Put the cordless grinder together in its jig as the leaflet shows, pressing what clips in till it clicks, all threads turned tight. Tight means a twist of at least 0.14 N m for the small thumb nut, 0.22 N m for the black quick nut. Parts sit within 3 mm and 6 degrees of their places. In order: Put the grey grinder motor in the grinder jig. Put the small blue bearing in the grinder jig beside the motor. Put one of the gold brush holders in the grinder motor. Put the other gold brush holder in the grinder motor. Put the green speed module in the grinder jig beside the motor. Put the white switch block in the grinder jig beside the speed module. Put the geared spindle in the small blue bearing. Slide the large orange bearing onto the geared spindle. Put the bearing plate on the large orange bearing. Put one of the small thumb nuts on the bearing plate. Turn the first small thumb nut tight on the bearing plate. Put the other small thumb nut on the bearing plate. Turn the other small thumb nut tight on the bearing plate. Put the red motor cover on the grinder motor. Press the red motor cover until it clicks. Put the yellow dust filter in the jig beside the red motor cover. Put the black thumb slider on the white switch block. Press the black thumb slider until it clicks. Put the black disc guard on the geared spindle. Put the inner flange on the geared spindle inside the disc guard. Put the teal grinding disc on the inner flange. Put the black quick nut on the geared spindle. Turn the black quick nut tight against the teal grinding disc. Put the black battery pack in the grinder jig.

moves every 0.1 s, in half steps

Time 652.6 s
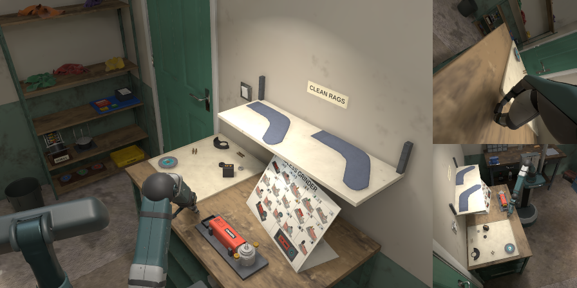C532 R467780553538590520466493594011t514528624i516563626m507544568e452671455

R500510500
hold
Rt501504499i500496499
Rt500501500i500499500
R500502500t500499500i500501500
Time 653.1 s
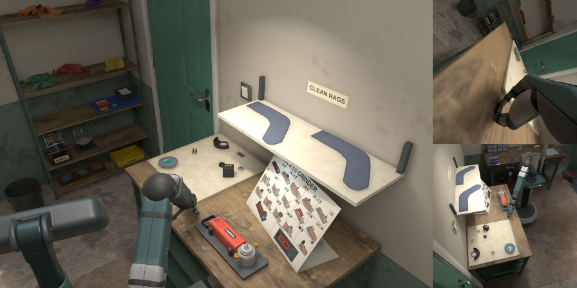C532 R467782553538590521466492594011t514528624i516563626m507544568e452672455

Rt500497500i500503500
Rt500495500i500505500
Rt501492500i500509500m500500502
Rt501492500i499506500m500499504
Rt502492500m500500505
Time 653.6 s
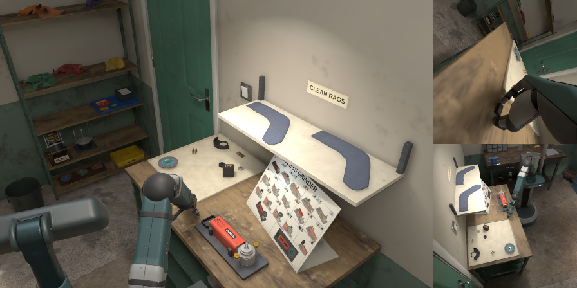C532 R467782553538590521466492594021t514522624i516572626m507544570e452672455

Rm500500504
hold
Rt502497500
Rt503498501m499500501
hold
Rt503499501m500500501
hold
R500500500t503499500
R500494500
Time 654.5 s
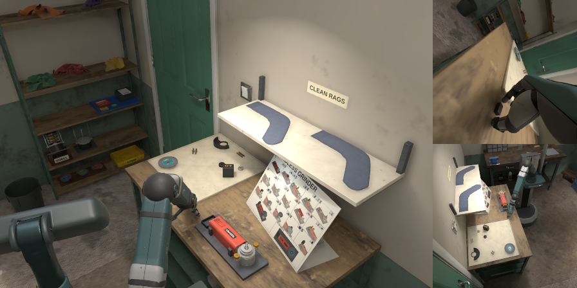C532 R468782553538590521466493594024t515519624i515572626m507543574e452672455

R498484499t503500500
R498460499t500502500
R500440500t498503500
R504424498502502501500t498503500
R508422491501504503500t499505500i500495500
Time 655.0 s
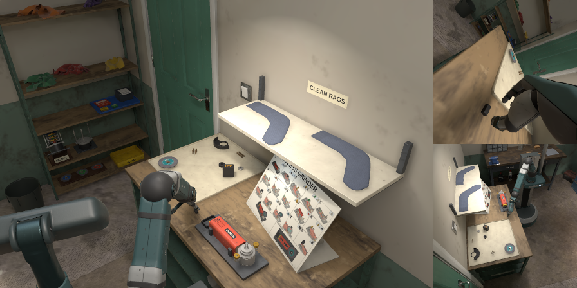C532 R467773553538590521466492594023t516520624i515572626m507543574e452667450

R520428475499510506500t499505500
R533440457497518512500t500503499i501494499
R547460442497526517500t500502500i500499500
R556480431496530518500
R562494425496532518500
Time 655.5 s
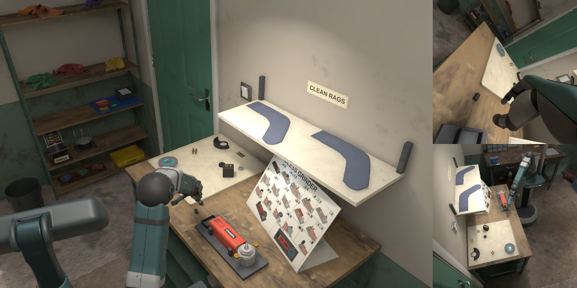C532 R476758541531594514484491598015t515525624i515568626m507544574e453658437

R563500424499534518500
R562500425499534518500
R561500427499534518500
R561500427499534518500
R559500426499536518500
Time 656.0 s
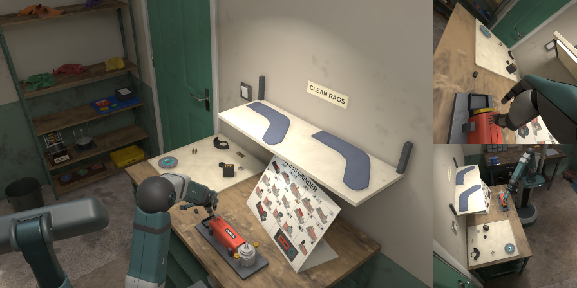C532 R488758524519598506512491599015t515526624i515568626m507544574e456653426

R558500428500536516500
R559500430500536516500
R558500432501536514500
R556500431501536514500
R556500431501534514500
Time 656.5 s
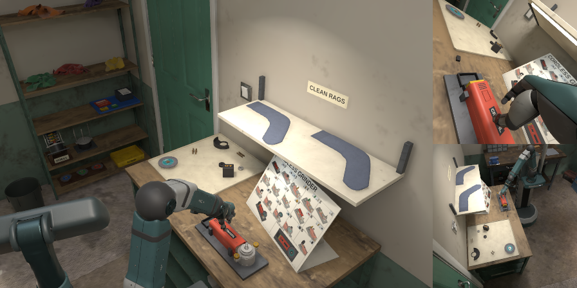C532 R503758504505600503547495588015t515526624i515568626m507544574e457650417

R555500433502534513500
R550500437502534513500
R542500446503530511500
R530500462500520507500
R521500477501510503500
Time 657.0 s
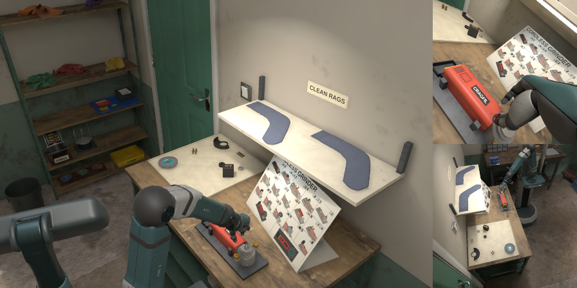C532 R512758491496600505568499574015t515526624i515568626m507544574e457649411

R511500490499504502500
hold
hold
hold
B502500500
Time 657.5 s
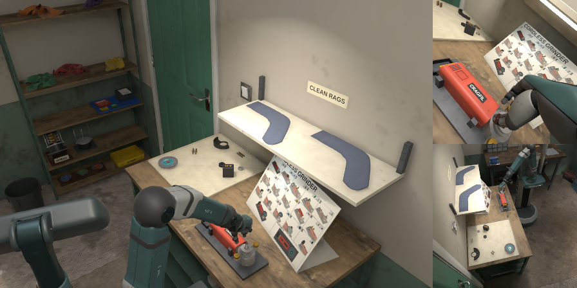C532 R514758489495600505570500572015t515526624i515568626m507544574e457649411

B507500500
B516500500
B525500500
B534500500
B541500499
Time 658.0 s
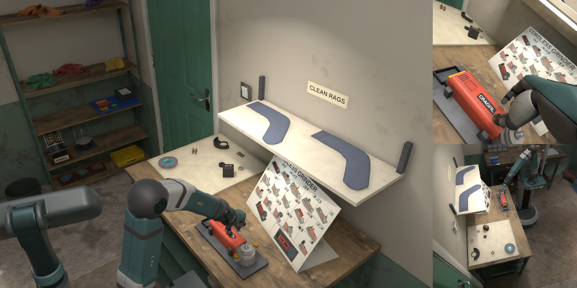C532 R507758498495600505570500572015t515526624i515568626m507544574e452649418

B548500499
B554500499
B561500499
B566500499
B569500499
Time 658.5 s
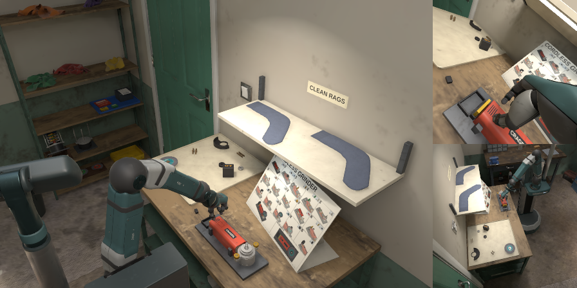C532 R490758523495600505570500571015t515526624i515568626m507544574e435649442

B572500499
B575500498
B576500498
B576500499
B574500499
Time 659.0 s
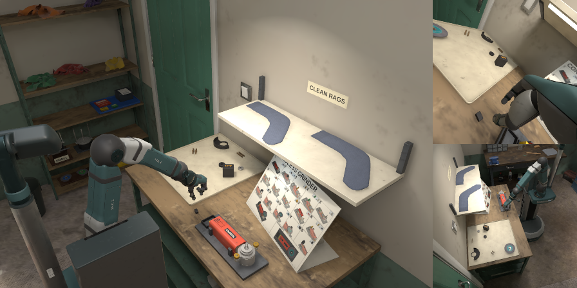C532 R469758553495600505570500571015t515526624i515568626m507544574e414649473

B572500499
B569500499
B565500499
B560500499
B553500499
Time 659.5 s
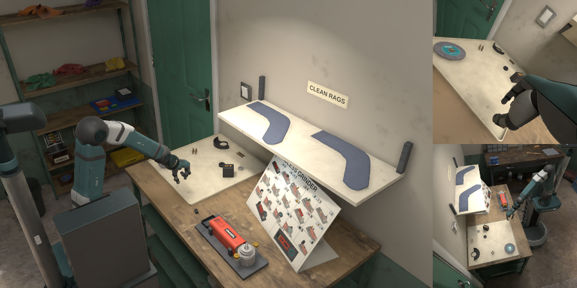C532 R450758581495600505570500571015t515526624i515568626m507544574e394649501

B547500499
B540500499
B532500499
B524500500
B515500500
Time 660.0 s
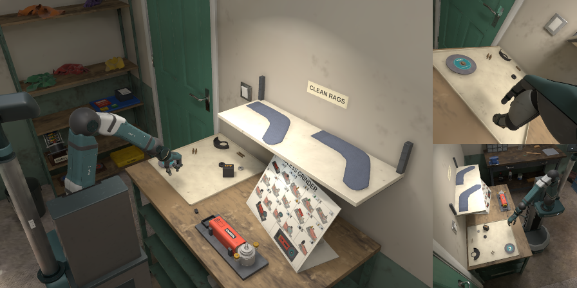C532 R441758594495600505571500571015t515526624i515568626m507544574e383649517

hold
hold
hold
hold
hold
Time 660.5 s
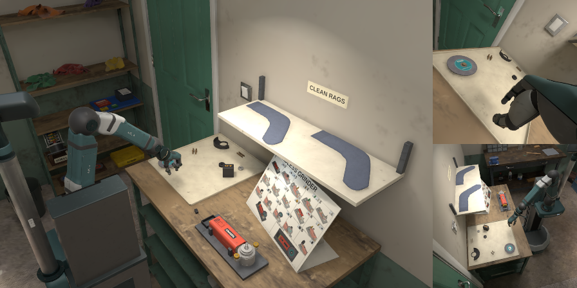C532 R440758595495600505571500571015t515526624i515568626m507544574e382649518

R503502495500502500500
R511504486500504500500
R524512465500510500500
R536520445500516500500
R548526429500520500500
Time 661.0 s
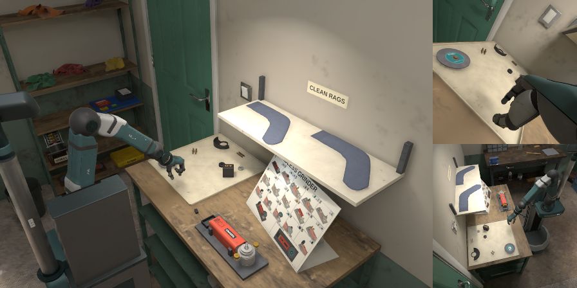C532 R445761587495600506576500565015t515526624i515568626m507544574e383649517

R556528419498522499500
R560530413498524499500
R561530411500526500500
R562530409500528500500
R561530411498526499500
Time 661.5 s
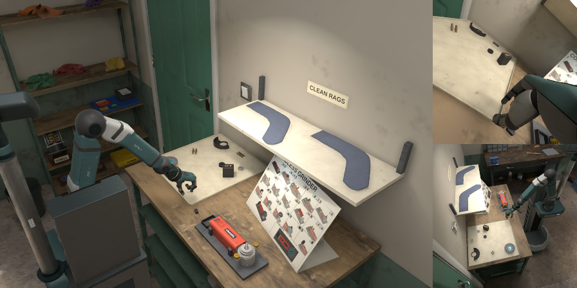C532 R459769566496600507589500546015t515526624i515568626m507544574e388650515

R555528417498524499500
R548524429498520499500
R534516448498514499500
R521508469
hold
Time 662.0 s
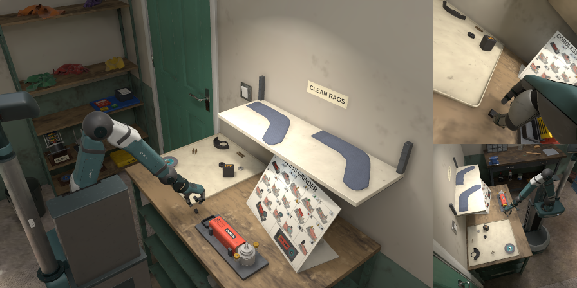C532 R468773554498600506594500535015t515526624i515568626m507544574e394651514

R503500495500502500500
hold
R499500497
hold
hold
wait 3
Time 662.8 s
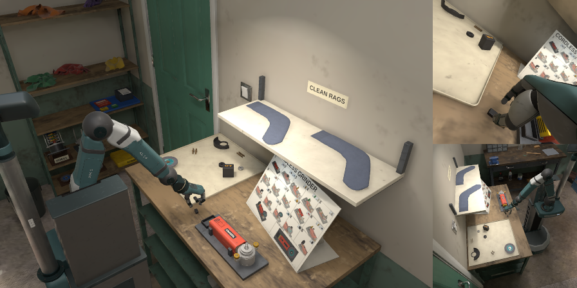C532 R468773553498600506594500534015t515526624i515568626m507544574e394651514

R502504501
R502510501
R500522500
R500532500498498499500
R500536500
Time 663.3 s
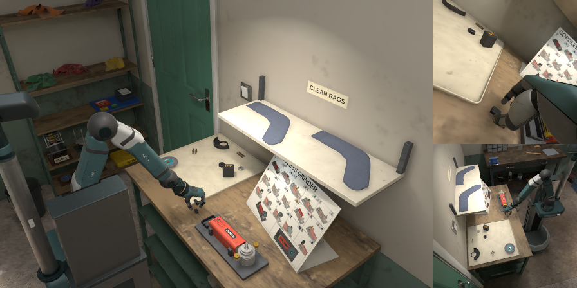C532 R468778553498600506594500535015t515526624i515568626m507544574e398652515

R500532500
R499522502
R500512500
hold
R500502500
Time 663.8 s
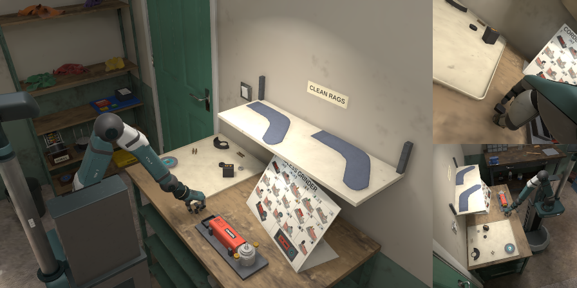C532 R468782553498600506594500535015t515526624i515568626m507544574e402655517

Rt500505500i500493500
hold
Rt500505500i501492499
Rt500504500i501492499
Rt500504500i501493500
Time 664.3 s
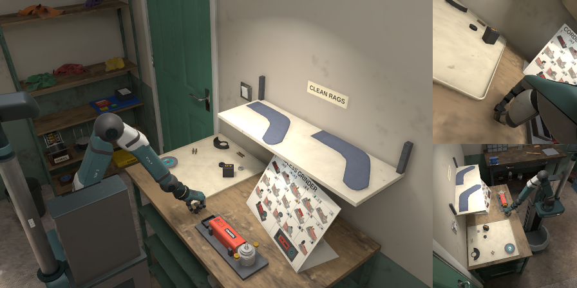C532 R468782553498600506594500535005t516532625i516559626m507544574e402655517

Rt499504500
Rt500503499i500498499
R500500500t501507498i501495497m500500498
Rt501508497i501493496m500500497
Rt501509497i502491497m500500497
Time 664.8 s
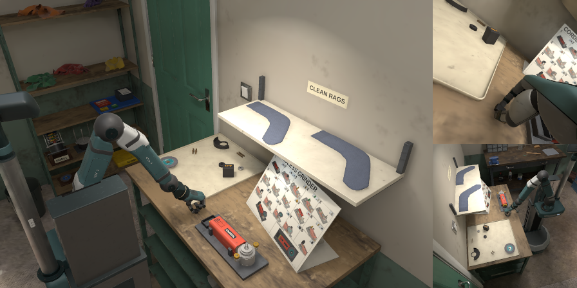C532 R468782553498600506594500535003t515533624i516558625m507544573e402655517

R500498500m500500497
R500492500i501492498m500500497
R499484502t501508498m500500497
R496464507500498500500
R490446517500496500500m500500497
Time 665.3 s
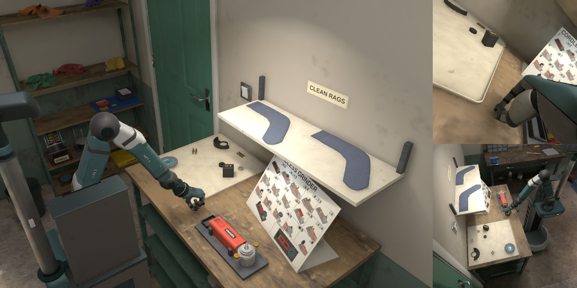C532 R468777554498600506593500536003t515533624i516558625m507544568e399653516

R475438537500490500500
R460440558500482500500
R450444575500478500500m500500497
R447448580502476501500
R449454577502478501500
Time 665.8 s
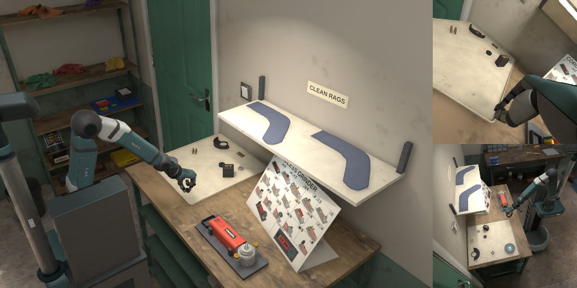C532 R457763569497600505586500551003t515533624i516558625m507544564e385649513

R456460569502480501500m500501498
R467474550502486501500
R480486530
R492494514
R496498507500498500500
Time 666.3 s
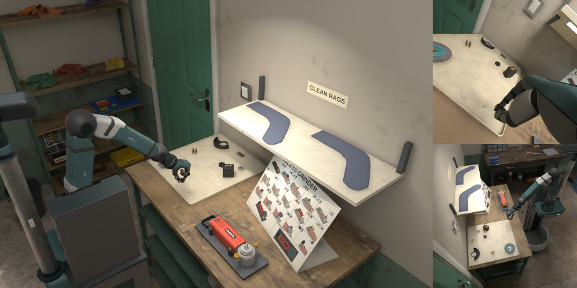C532 R452758578496600506582500557003t515533624i516558625m507545563e381648512

hold
hold
R500500500
B494500500
B483500499
B470500499
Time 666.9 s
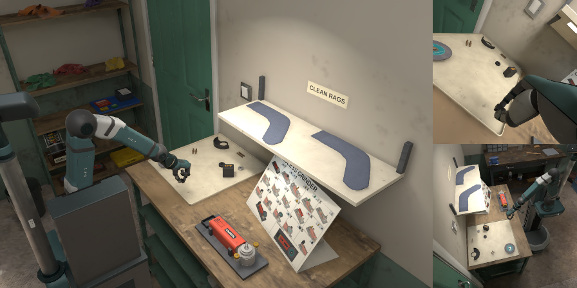C532 R453758577497600505581500558003t515533624i516558625m507545563e383648510

B458500500
B448500500
B440500500
B435500500
B431500500
